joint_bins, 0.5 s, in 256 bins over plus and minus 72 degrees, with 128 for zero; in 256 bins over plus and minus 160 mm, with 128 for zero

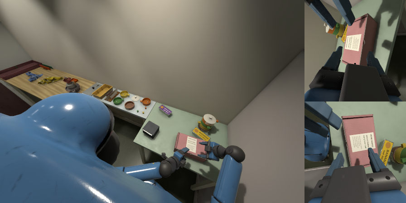R joints -6 7 104 28 -100 -97, 494 -65 190, 11 48 -87, 92 28 27, 70. L joints -44 -23 113 -36 -39 -26, 413 7 157, 82 -27 -51, -56 -17 -81, 70. Torso joints 832. Base. Camera 93 48 919, 55 43 -72, 61 -79 0

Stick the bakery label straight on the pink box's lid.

129 127 129 128 128 127 189 128 128 128 128 128 128 191 128 128 128 128
